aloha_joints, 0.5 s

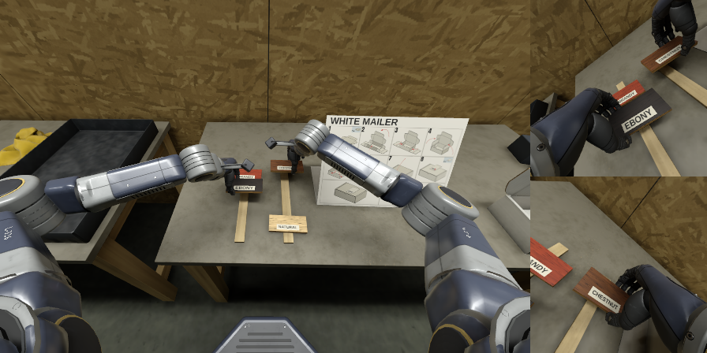R joints 25 70 -77 76 40 -71 49, 632 -99 78, 0 0 -100, 100 3 0, 52, tips 15 12 124, 21 79 125, 4 79 125, -13 78 122, -27 75 110. L joints 40 81 -96 100 48 -63 68, 538 104 78, 0 -10 -99, -100 6 0, 52, tips 15 -14 124, 21 -80 125, 4 -80 125, -13 -80 122, -27 -84 109. Torso joints 530. Base. Head 0 48. Camera 114 0 589, 67 0 -74, 0 -100 0
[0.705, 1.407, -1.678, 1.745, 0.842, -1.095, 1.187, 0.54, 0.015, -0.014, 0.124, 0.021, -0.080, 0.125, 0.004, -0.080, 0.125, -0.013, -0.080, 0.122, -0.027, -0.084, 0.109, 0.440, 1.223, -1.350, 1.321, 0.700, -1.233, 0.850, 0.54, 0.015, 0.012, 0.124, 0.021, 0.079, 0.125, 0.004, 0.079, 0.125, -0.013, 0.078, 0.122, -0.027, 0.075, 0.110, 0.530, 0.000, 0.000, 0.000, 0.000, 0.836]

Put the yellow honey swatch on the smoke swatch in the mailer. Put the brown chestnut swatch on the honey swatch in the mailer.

[0.880, 1.519, -1.574, 2.076, 0.949, -1.275, 1.289, 0.39, 0.016, -0.033, 0.121, 0.021, -0.068, 0.124, 0.004, -0.075, 0.125, -0.012, -0.078, 0.121, -0.027, -0.083, 0.109, 0.563, 1.251, -1.332, 1.703, 0.727, -1.490, 0.991, 0.38, 0.015, 0.034, 0.121, 0.021, 0.067, 0.123, 0.004, 0.071, 0.124, -0.012, 0.075, 0.121, -0.027, 0.075, 0.110, 0.530, 0.000, 0.000, 0.000, 0.001, 0.835]
